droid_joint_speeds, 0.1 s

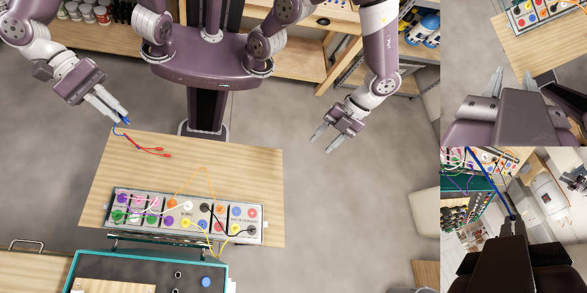R joints 28 -4 29 98 -118 -73 -95, 444 -179 422, 40 75 -53, -71 62 34, 10. L joints 46 17 3 116 -142 -46 71, 383 384 294, 37 -25 -89, -57 -82 -1, 44. Torso joints 810. Base. Camera 706 28 873, -42 6 -90, -8 99 11

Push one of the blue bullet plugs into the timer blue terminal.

[-0.73, -0.16, -0.31, 0.04, 0.14, 0.45, 1.62, 1.00, -0.02, 0.01, 0.01, 0.01, 0.02, 0.03, -0.01, 0.53, 0.000, 0.000, 0.000, 0.00]
